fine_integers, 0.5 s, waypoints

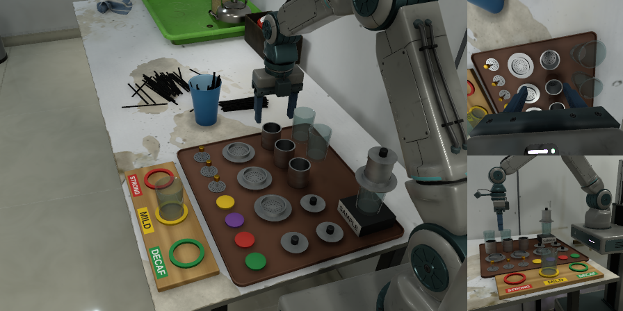R 618 60 136, 0 1 -100, -1 -100 -1, 73. Camera -229 427 743, 74 -23 -63, -29 -96 2
61756,6011,13602,-31337,118,71,7305

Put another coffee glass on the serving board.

67291,-5031,11611,-31360,131,31,7305
